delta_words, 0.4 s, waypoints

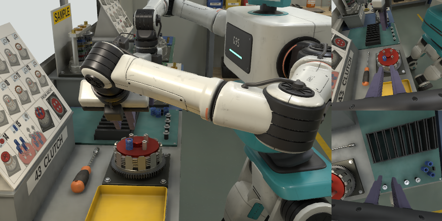R -58 436 1155, 0 100 -1, 42 1 91, 28. L -92 353 808, 4 71 71, 100 0 -5, 20. Base. Camera 549, 0 37 93, 100 0 0

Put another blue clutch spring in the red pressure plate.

R right 10 down 31 away 161 cw 12 L right 0 tipaway 0
